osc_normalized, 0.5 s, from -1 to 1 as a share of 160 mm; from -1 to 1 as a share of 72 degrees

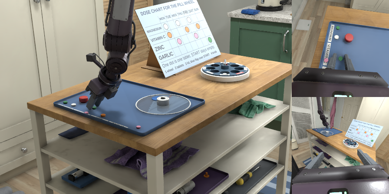R 356 -198 184, 9 97 -23, 96 -2 28, 110. L 172 677 22, 32 49 -81, 83 -55 0, 25. Base. Camera -1182 374 564, 93 9 -36, 8 -100 -4

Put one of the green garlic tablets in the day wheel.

[0.000, 0.000, 0.000, 0.000, 0.000, 0.000, -1.00, -0.001, -0.003, 0.038, -0.001, -0.002, -0.008, 0.82, 0.000, 0.000, 0.000]
